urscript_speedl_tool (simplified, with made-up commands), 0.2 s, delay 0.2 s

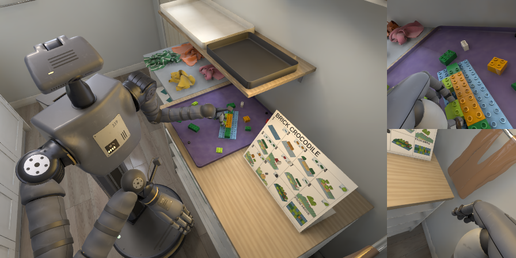R -117 772 298, 0 100 0, 92 0 -40, 96, tips 15 -12 123, 21 106 124, 4 106 125, -13 107 122, -28 104 102. L 107 941 893, 29 96 -5, -17 0 -98, 14, tips 15 -27 124, 16 -66 125, 7 -45 62, -10 -43 56, -22 -42 51. Base. Camera 976, -5 74 67, 100 7 0

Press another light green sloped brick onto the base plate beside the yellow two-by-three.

right: speedl(in_tool([0.000, 0.000, 0.000, 0.00, 0.00, 0.00]), a=5)
right: rq_move(0)
right: set_thumb([0.000, 0.000, 0.000])
right: set_index([0.000, 0.000, 0.000])
right: set_middle([0.000, 0.000, 0.000])
right: set_ring([0.000, 0.000, 0.000])
right: set_little([0.000, 0.000, 0.000])
left: speedl(in_tool([-0.009, 0.009, 0.024, 0.00, 0.00, 0.00]), a=5)
left: rq_move(255)
left: set_thumb([0.000, 0.000, 0.000])
left: set_index([0.000, 0.000, 0.000])
left: set_middle([0.000, 0.000, 0.000])
left: set_ring([0.000, 0.000, 0.000])
left: set_little([0.000, 0.000, 0.000])
set_base([0.000, 0.000, 0.00])
